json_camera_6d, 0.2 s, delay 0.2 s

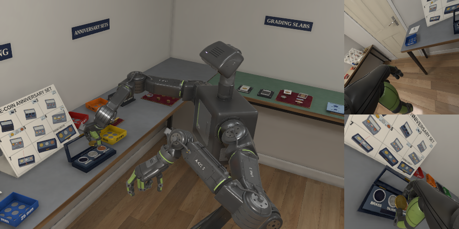R -363 135 1562, 0 86 52, -71 -36 60, 22, tips 16 21 107, 17 71 108, 6 45 63, -10 43 56, -22 42 51. L -88 253 1142, -6 89 45, 97 -5 22, 77, tips 15 -1 125, 24 -93 125, 6 -93 125, -10 -40 66, -22 -39 60. Base. Camera 944, 6 -89 -45
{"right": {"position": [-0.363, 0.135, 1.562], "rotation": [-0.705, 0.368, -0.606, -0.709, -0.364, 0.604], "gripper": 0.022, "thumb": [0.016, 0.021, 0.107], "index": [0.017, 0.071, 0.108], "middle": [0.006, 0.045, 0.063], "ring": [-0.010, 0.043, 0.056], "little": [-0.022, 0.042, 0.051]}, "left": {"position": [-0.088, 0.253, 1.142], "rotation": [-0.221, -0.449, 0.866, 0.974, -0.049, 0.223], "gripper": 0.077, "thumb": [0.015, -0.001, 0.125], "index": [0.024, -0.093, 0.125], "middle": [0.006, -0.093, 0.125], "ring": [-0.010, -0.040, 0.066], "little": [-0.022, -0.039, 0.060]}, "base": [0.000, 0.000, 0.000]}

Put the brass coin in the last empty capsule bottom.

{"right": {"position": [-0.379, 0.184, 1.564], "rotation": [-0.804, 0.321, -0.500, -0.593, -0.400, 0.699], "gripper": 0.006, "thumb": [0.017, 0.025, 0.106], "index": [0.018, 0.065, 0.106], "middle": [0.006, 0.045, 0.062], "ring": [-0.010, 0.043, 0.056], "little": [-0.021, 0.042, 0.051]}, "left": {"position": [-0.088, 0.253, 1.142], "rotation": [-0.221, -0.450, 0.865, 0.974, -0.049, 0.223], "gripper": 0.076, "thumb": [0.015, -0.001, 0.125], "index": [0.024, -0.092, 0.125], "middle": [0.006, -0.093, 0.126], "ring": [-0.010, -0.040, 0.066], "little": [-0.022, -0.039, 0.059]}, "base": [0.000, 0.000, 0.000]}
